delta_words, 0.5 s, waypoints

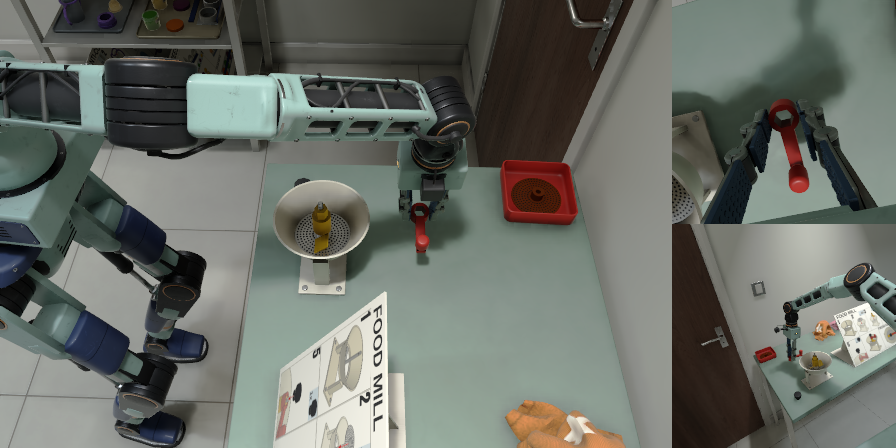R 128 804 596, 1 98 18, 100 -1 -1, 32. Camera 888, -2 82 58, 100 2 0

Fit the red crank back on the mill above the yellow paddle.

R left 14 up 117 near 3 tipnear 1 close 32
